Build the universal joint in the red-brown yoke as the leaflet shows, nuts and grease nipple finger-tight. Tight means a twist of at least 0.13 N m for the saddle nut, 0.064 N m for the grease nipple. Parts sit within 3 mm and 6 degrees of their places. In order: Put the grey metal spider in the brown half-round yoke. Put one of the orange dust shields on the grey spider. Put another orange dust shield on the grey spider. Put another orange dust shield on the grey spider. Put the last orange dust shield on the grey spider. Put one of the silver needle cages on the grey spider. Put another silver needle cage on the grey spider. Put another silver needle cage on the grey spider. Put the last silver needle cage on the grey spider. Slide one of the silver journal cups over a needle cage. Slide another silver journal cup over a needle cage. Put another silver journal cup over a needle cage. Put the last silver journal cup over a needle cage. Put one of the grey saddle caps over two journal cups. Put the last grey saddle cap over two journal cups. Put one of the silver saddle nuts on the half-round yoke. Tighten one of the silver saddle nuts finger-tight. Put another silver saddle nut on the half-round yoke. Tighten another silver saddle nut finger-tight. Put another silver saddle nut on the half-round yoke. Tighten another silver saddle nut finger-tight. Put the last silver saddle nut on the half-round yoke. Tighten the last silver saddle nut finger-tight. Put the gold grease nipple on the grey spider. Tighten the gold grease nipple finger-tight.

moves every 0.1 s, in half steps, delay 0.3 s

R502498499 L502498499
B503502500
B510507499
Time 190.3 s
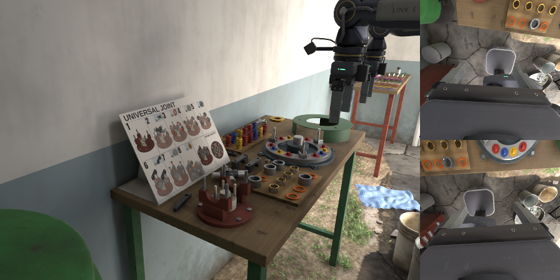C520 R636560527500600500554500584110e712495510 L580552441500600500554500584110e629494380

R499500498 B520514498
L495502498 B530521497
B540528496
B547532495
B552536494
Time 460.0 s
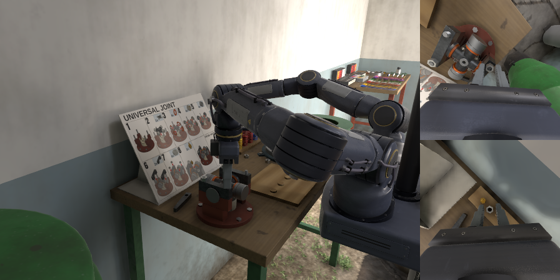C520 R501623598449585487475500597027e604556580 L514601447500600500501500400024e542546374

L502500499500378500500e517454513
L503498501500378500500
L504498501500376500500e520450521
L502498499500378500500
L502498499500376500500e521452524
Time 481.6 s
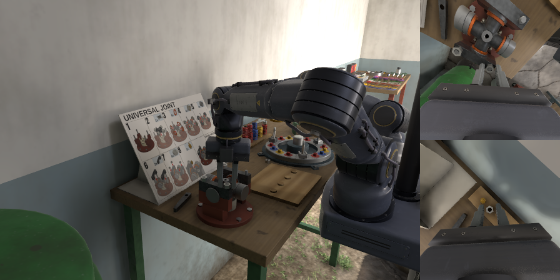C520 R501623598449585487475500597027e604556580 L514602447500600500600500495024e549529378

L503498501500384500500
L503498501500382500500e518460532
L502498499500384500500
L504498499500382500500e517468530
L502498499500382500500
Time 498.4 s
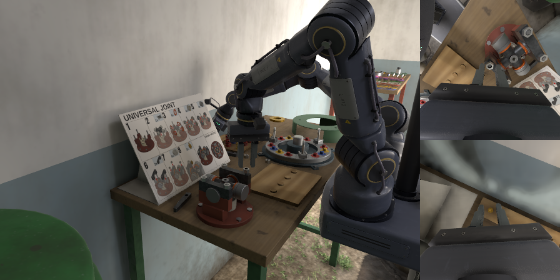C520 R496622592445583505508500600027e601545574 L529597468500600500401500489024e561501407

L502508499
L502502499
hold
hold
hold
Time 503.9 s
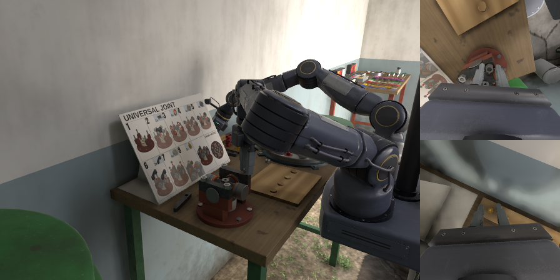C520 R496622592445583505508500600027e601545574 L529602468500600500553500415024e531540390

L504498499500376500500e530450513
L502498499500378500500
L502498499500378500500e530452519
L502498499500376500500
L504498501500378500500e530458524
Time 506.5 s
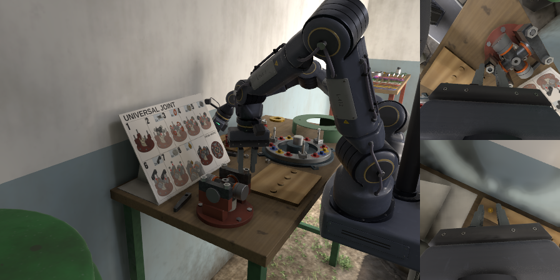C520 R496622592445583505508500600027e601545574 L529601468500600500401500490018e559502408

L502498499500528500500e487508492
L502500499500574500500
L503500501500610500500
L503500501500622500500e480518486
L503500501499620498500
L502500499499624498500e476524479
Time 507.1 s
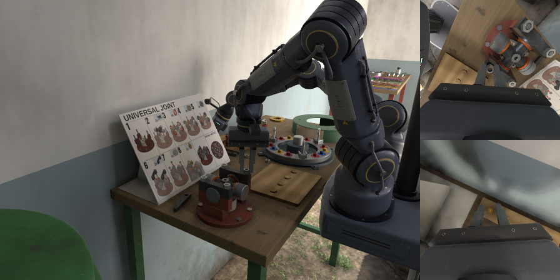C520 R496622592445583505508500600027e601545574 L529601468500600500401500512016e558503407

L504500499500622500500
L504500499500624500500e470530476
L504500499499624498500
L504500499499624498500e463538475
L504500499500624500500
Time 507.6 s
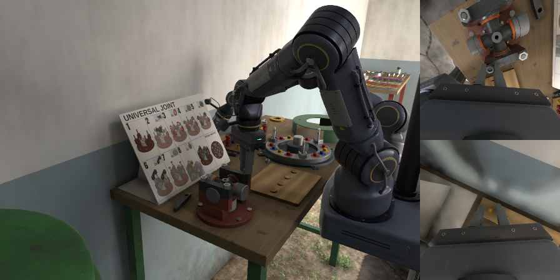C520 R496622592445583505508500600027e601545574 L529601468500600500465500594016e554507403

L504500499500624500500e463546475
L503500497500626500500
L503500497499624498500e460554478
L503500497498624501500e459556480
L503500497500624500500
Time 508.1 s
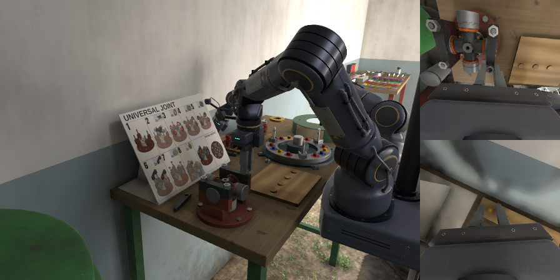C520 R496622592445583505508500600027e601545574 L529602469500600500567500575016e546516397

L503500497500622500500e464556487
L503500497498622501500
L501500496498624501500e468556492
L501500496500622500500
L501500496500620500500e471556497
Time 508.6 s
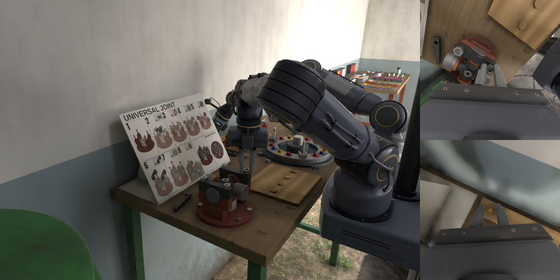C520 R496622592445583505508500600027e601545574 L529602469500600500597500474016e537529392

L501500497500622500500
L499500498501622502500e474554505
L499500498501626502500
L499500498501598502500e482544504
L499498498500550500500
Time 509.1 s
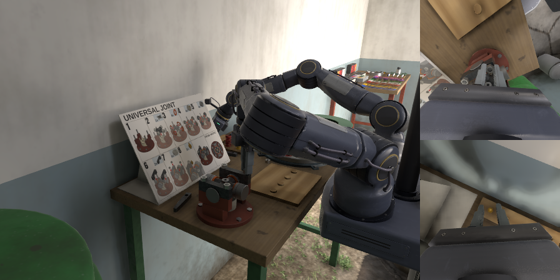C520 R496622592445583505508500600027e601545574 L529602469500600500523500403016e530543390

hold
hold
L499498498501500502500
hold
hold
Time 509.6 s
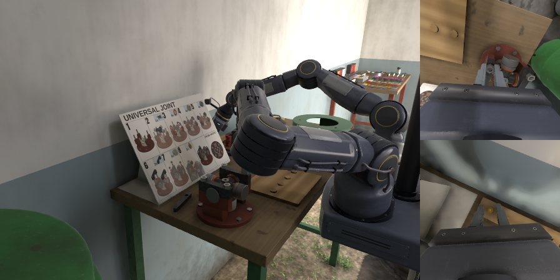C520 R496622592445583505508500600027e601545574 L529602468501600500457500410016e526551391

L500498500498498501510
L500498500498498501508
hold
L499498498501498502500
hold
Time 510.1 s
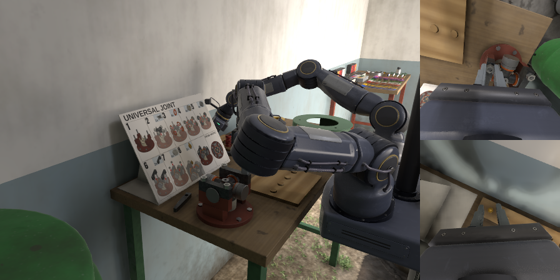C520 R496622592445583505508500600027e601545574 L529602468500600500456500410016e526551391

hold
L504500501500474500500
L503500501500428500500e509472501
L502498499500392500500
L503498501500378500500e520452502
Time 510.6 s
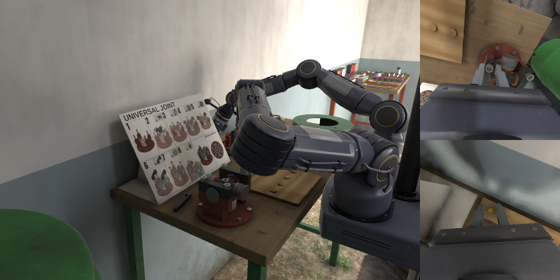C520 R496622592445583505508500600027e601545574 L529602468500600500457500410024e526551390

L504498501500378500500
L502498499500376500500e523452505
L502498499500376500500
L502498499500376500500e525450510
L502498499500378500500
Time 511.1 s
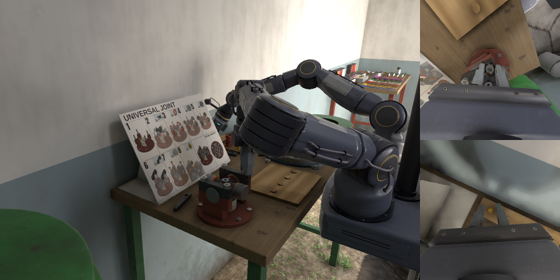C520 R496622592445583505508500600027e601545574 L529602468500600500540500409024e531541390

L502498499500376500500e528450513
L502498499500378500500
L503498501500378500500e528452520
L503498501500376500500
L504498501500378500500e529458522
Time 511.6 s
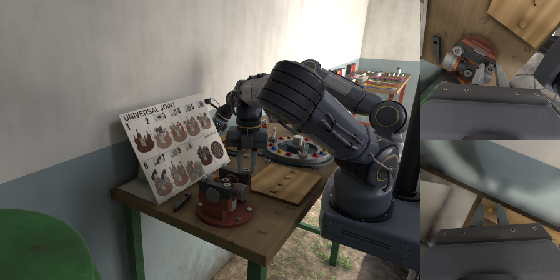C520 R496622592445583505508500600027e601545574 L529602468500600500600500495024e538527392

L502498499500376500500
L502498499500376500500e530464524
L502498499500380500500
L504498499500376500500e525470523
L502498499500378500500
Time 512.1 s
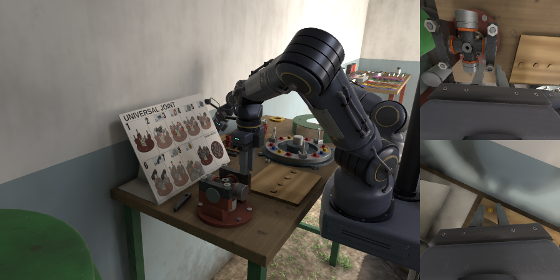C520 R496622592445583505508500600027e601545574 L529602468500600500550500586024e547514398

L502498499500376500500e517478519
L502498499500378500500
L504498499500380500500
L502500499500380500500e512486515
L502500499501378502500
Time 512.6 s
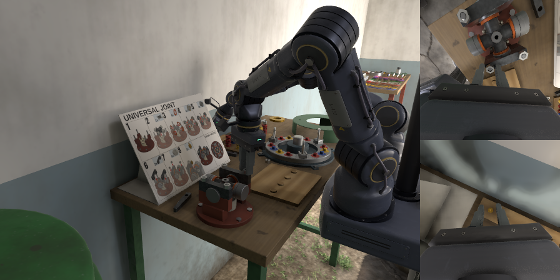C520 R496622592445583505508500600027e601545574 L529602468500600500447500585024e554506404

L502498499500402500500
L502498499500450500500
L502498499500486500500
L502500499
hold
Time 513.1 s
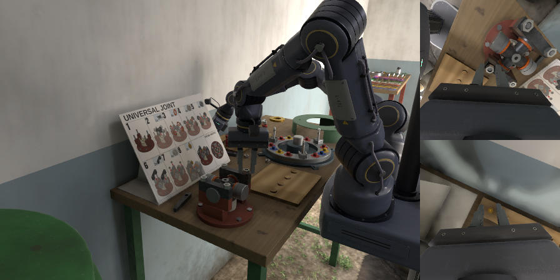C520 R496622592445583505508500600027e601545574 L529602468500600500400500498024e558502408

hold
L502498499500500500485
hold
hold
hold
hold
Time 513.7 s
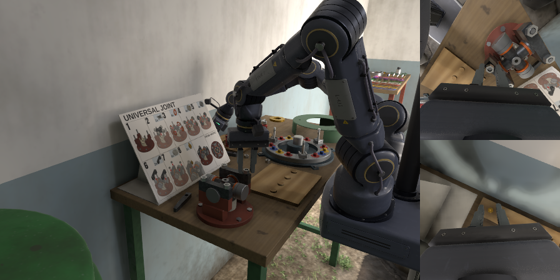C520 R496622592445583505508500600027e601545574 L529602468500600500400500492024e558502408

hold
L502498499500526500500
L502498499500574500500e485512488
L502498499501610502500
L502498499501622502500e481518481
L502498499500622500500
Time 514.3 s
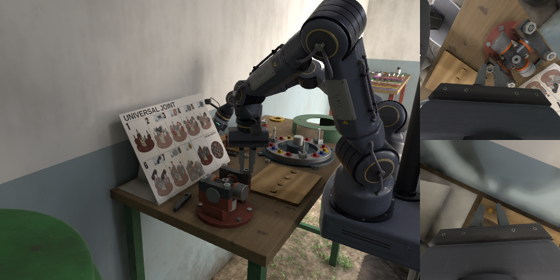C520 R496622592445583505508500600027e601545574 L529602468501600500400501504016e558502408

L502498499500622500500
L502498499500626500500e474526480
L502498499500626500500
L502498499500624500500e468534475
L504498499500624500500
